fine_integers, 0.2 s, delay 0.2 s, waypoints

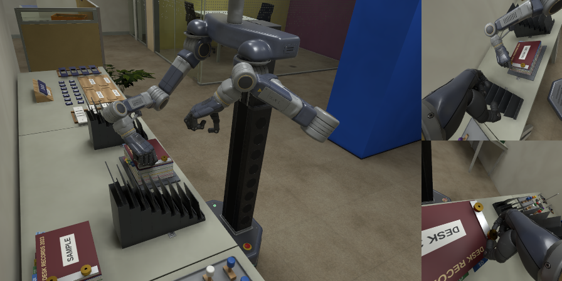R 445 87 96, 0 0 -100, -58 81 0, 14, tips 17 26 106, 18 65 108, 7 44 74, -10 40 66, -21 39 60. L 313 293 317, 0 -1 -100, -81 59 0, 23, tips 17 -20 106, 17 -73 108, 6 -43 74, -10 -40 66, -21 -39 60. Base. Camera 745 1070 795, -45 -74 -49, -87 48 6
44488,8693,9585,9559,-29882,-20,1351,1708,2561,10649,1762,6453,10796,650,4370,7397,-976,3989,6569,-2141,3913,5956,31252,29298,31684,14299,-27963,94,2282,1659,-2043,10648,1668,-7307,10756,624,-4342,7426,-983,-4030,6591,-2105,-3899,5978,0,0,0

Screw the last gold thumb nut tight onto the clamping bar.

44463,8674,9614,558,-31389,87,0,1706,3167,10431,1833,5893,10500,650,4370,7098,-976,4039,6319,-2091,3913,5706,31242,29291,31691,14278,-27981,37,2311,1602,-2076,10659,1675,-7297,10777,625,-4384,7359,-989,-3995,6569,-2072,-3898,5987,38,0,0
